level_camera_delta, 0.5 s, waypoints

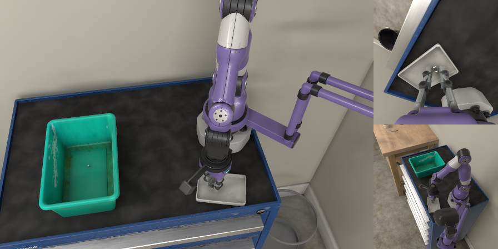R 67 777 449, 1 100 5, -76 -3 65, 14. Camera 801, 0 77 63, 100 0 0

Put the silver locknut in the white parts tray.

R500502500500500500515
